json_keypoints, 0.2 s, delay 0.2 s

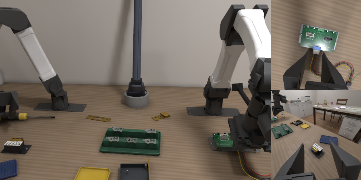R 309 -378 120, 70 67 -25, 72 -67 18, 75. L 328 318 60, -29 -4 -95, -1 100 -4, 42. Camera 1006 70 484, -92 -7 -39, -7 100 0
{"right": {"points": [225.2, -458.4, 150.5, 274.5, -345.6, 111.6, 342.6, -409.4, 129.1]}, "left": {"points": [363.8, 322.3, 174.1, 328.2, 348.6, 58.3, 328.6, 286.7, 60.7]}}

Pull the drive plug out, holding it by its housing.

{"left": {"points": [367.5, 321.2, 170.9, 327.8, 349.4, 57.0, 327.4, 287.4, 58.7]}}
